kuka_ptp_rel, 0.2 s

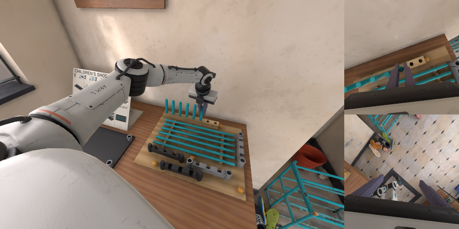R joints 30 107 -17 123 -70 93 -118, 300 -420 266, 0 0 -100, -57 -82 0, 128. L joints 90 28 -109 48 92 -58 32, 704 308 100, 34 6 -94, 15 -99 0, 15. Torso joints 395. Base. Head 40 40. Camera 135 55 574, 59 49 -64, 64 -77 0

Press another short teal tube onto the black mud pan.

R: PTP_REL {A1 0.03, A2 0.03, A3 -0.05, A4 0.01, A5 0.01, A6 -0.02, A7 -0.02}
L: PTP_REL {A1 0.06, A2 0.02, A3 0.01, A4 0.07, A5 -0.02, A6 -0.05, A7 0.04}
L: GRIP(0.0)
